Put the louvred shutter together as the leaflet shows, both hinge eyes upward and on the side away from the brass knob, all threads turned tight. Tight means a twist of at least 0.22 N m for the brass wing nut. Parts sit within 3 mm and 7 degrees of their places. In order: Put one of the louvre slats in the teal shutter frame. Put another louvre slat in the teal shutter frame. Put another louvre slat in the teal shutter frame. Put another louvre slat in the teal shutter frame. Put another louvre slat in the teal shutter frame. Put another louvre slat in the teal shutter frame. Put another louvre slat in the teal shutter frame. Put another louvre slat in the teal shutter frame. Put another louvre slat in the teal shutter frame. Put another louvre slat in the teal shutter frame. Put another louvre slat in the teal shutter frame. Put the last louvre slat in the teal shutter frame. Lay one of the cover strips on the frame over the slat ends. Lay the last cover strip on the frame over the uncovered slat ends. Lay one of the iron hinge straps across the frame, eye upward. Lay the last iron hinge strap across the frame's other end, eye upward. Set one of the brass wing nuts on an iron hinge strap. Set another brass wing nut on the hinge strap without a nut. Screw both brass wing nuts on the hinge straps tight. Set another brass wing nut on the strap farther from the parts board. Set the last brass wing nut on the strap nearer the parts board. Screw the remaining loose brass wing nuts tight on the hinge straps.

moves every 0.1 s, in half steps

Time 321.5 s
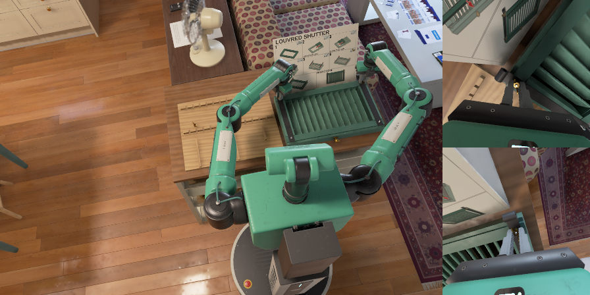C562 R645864524498600498600502503012e659787435 L540863506499600499557500418012e479799436

hold
R497502499500508500500 L497504497500508500500
R497504499500544500500e491498510 L497504497500544500500
R497504499497582499500 L497504497498584501500
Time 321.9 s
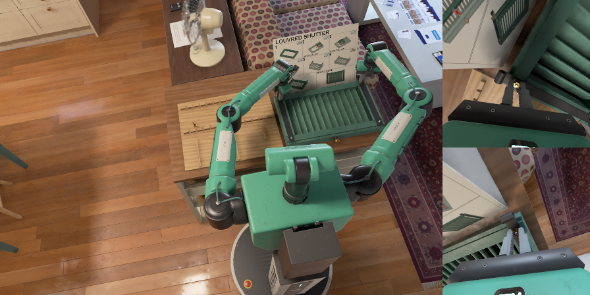C562 R645864524497600498598502483012e658786435 L540863506498600500539500408012e479799436

R497504499496602500500 L499504496498604501500
R497504499496608500500 L499504496498610501500
R497504499497610499500 L499504496498612501500
R497504499497602499500 L498504494498604501500
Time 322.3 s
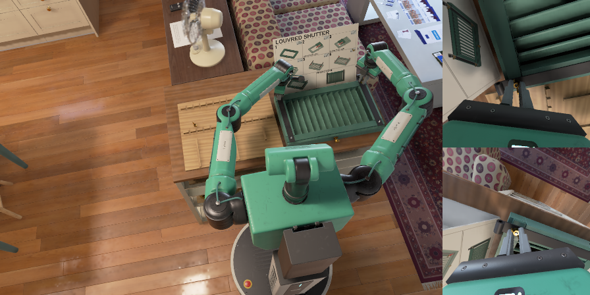C562 R645864524497600499566501425012e658785435 L540863506498600501473500404013e479799436

R497504499498566501500 L498504494496568501500
L498504494496530501500
hold
hold
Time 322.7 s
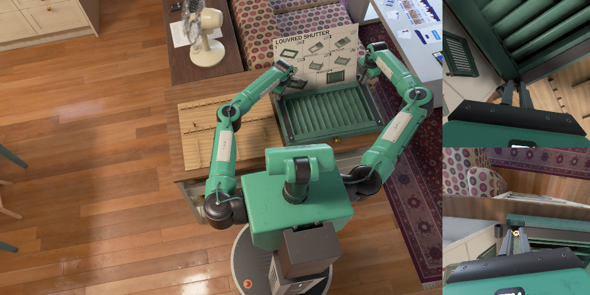C562 R645864524497600499544500410012e659785434 L540863506498600501447500415013e479799436

R497502499500518500500
R497502499500530500500
R497502499500524500500
hold
